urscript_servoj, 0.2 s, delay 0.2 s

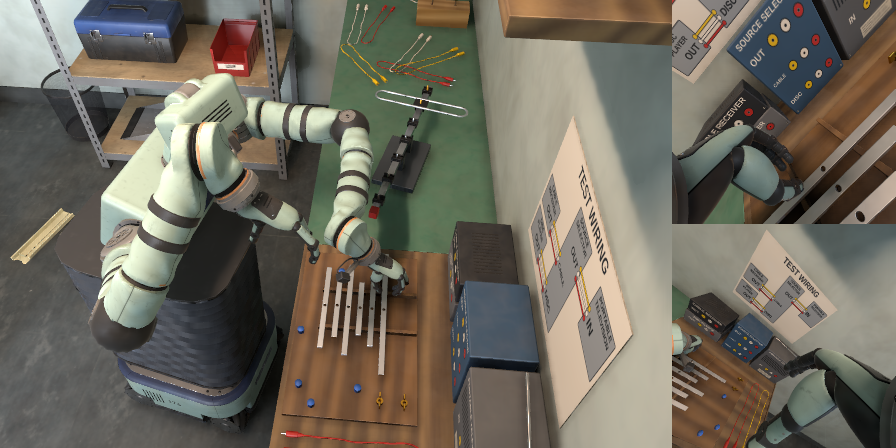R joints 142 80 -56 89 159 -152 107, 483 -266 455, 0 0 -100, 100 0 0, 81, tips 13 -10 103, 18 89 104, 3 90 105. L joints 116 31 -83 88 94 -104 130, 614 -35 68, 0 0 -100, -98 -21 0, 21, tips 13 -22 104, 18 -56 105, 3 -56 106. Torso joints 92. Base. Camera 726 -758 1134, -20 62 -76, 95 30 -1
servoj([2.4799, 1.3923, -0.9709, 1.5571, 2.7761, -2.6565, 1.8728]) # right
rq_move(0) # right
set_thumb([0.013, -0.010, 0.103]) # right
set_index([0.018, 0.089, 0.104]) # right
set_middle([0.003, 0.090, 0.105]) # right
servoj([2.0247, 0.5379, -1.4523, 1.5314, 1.6389, -1.8136, 2.2638]) # left
rq_move(188) # left
set_thumb([0.013, -0.022, 0.104]) # left
set_index([0.018, -0.056, 0.105]) # left
set_middle([0.003, -0.056, 0.106]) # left
set_torso([0.092])
set_base([0.000, 0.000, 0.0000])

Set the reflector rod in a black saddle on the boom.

servoj([2.0054, 0.5309, -1.4613, 1.5323, 1.6137, -1.8008, 2.2695]) # left
rq_move(190) # left
set_base([0.000, 0.000, 0.0002])
